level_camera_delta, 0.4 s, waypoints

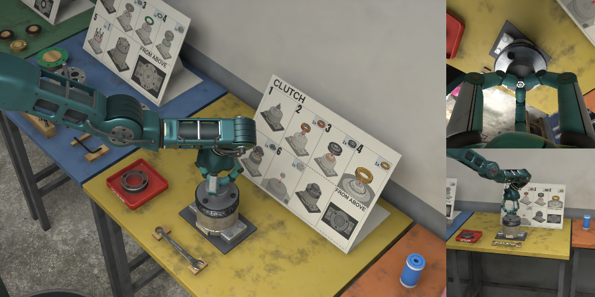R -14 1207 1027, 0 100 0, 76 0 -65, 13, tips 0 -14 136, 13 8 136, -13 7 137. Camera 2177, 0 72 69, 100 0 0

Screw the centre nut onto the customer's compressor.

R501500499499549500495t500501501i498499500m503498500
